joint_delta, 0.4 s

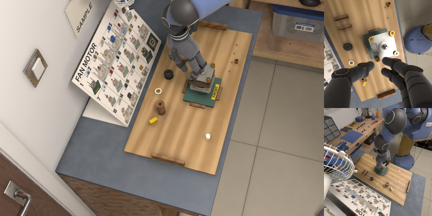R joints -14 134 -12 97 -57 45 -11, 582 -731 191, -9 9 -99, -50 86 12, 17, tips 0 -20 176, 15 19 178, -15 19 178. Torso joints 573. Base. Camera 863 11 1330, -11 -49 -87, -92 37 -10

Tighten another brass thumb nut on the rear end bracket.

R492500487507531500398501t500500500i500500500m500500500 B500500500
